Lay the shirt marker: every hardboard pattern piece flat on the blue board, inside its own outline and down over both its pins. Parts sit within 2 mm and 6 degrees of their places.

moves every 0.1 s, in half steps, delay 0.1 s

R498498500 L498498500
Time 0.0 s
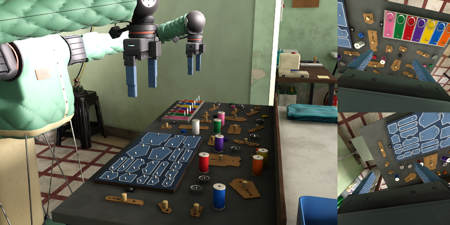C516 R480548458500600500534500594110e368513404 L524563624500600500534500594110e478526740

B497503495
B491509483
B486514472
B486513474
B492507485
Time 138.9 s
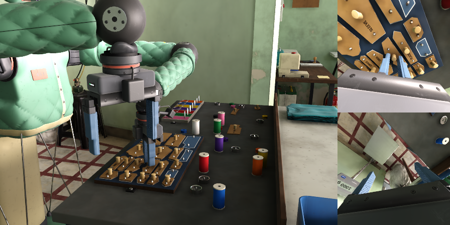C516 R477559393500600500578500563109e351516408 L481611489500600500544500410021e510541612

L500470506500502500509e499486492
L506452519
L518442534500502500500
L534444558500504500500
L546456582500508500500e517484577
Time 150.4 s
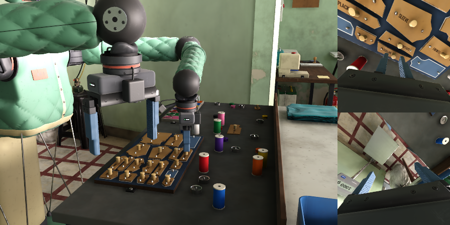C516 R477559393500600500578500563109e350516408 L510607511501600500501500600030e515536637

L533444548
L549458572
L564476592e502496575
L574490604501502502500e499502587
L578496607e497510585
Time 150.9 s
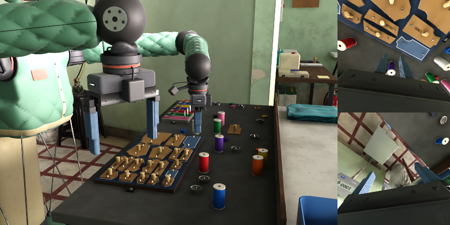C516 R477559393500600500578500563109e351516408 L522597528500600500501500600030e516530652

L579498611e494508582
L576498609e490508579
L579496611e488512578
L580496613e486508572
L576498609e485510564
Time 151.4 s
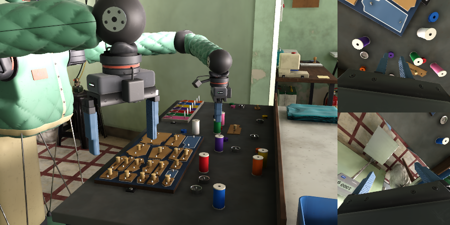C516 R477559393500600500578500563109e350516408 L544597557500600500502500600030e513531678

L576498608e485512558
L572500603e485508551
L557506584
L544514563
L527516537499502498500
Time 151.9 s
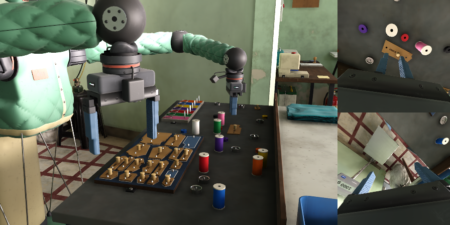C516 R476559393500600500578500563109e350516408 L563599583500600500502500600030e508533698

L513512519
L503506508500500500500
hold
hold
hold
hold
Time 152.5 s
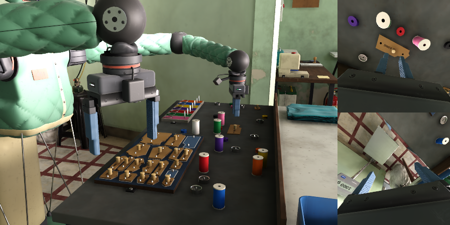C516 R477559393500600500578500563109e350516408 L564601586500600500503500600030e507534699

hold
L498498501
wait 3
L498506501
L498518501
L499534503
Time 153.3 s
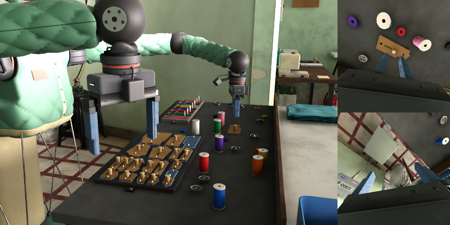C516 R477559393500600500578500563109e350516408 L564602585500600500503500600030e507534699

L499542504
L499544503e507522483
L499536503e507516483
L499522503
L499510503500500500470
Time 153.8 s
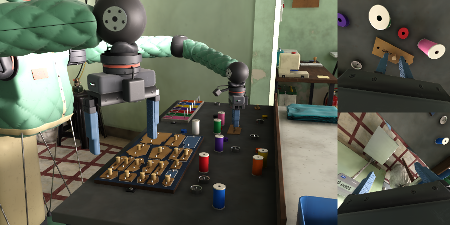C516 R477559393500600500578500563109e350515408 L564613585500600500503500600030e508538698

hold
L499500503
hold
L499498503
hold
L499496503
L499486503
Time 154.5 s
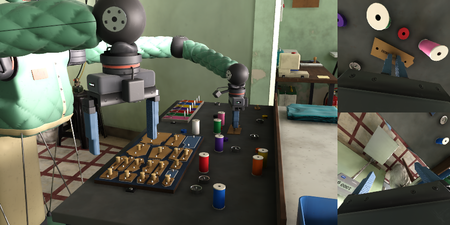C516 R477559393500600500578500563109e350516408 L564614585500600500503500600011e508539698

L499470503
L498448501500502500500
L495432497500506500500
L489426493500518500500e504470486
L481432487500532500500
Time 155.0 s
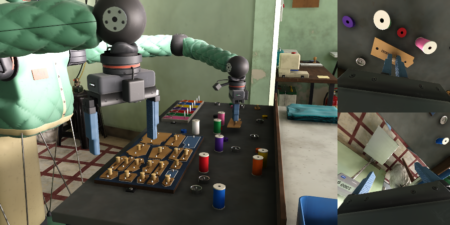C516 R477559393500600500578500563109e350516408 L564602585500600500506500600011e508533698

L472448478500548500500
L465468472500562500500
L462486468500572500500
L460494467500576500500e511502469
L455498466500578500500e511504469
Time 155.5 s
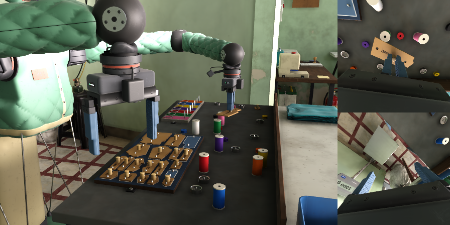C516 R477559393500600500578500563109e350516408 L557593578500600500549500587011e508531696

L454496465500580500500e511502465
L456498464498578501500e511506465
L459498465498576501500e511508465
L457498466500578500500e511510465
L457498466500578500500e512510460
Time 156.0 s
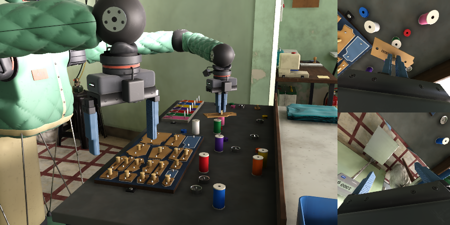C516 R477559393500600500578500563109e350516408 L545593568500600500595500533011e510531691

L457498466500578500500e511508463
L457496466500578500500e510504461
L455496465500578500500e510506461
L457496466500578500500e510510461
L457498466500578500500e510510461
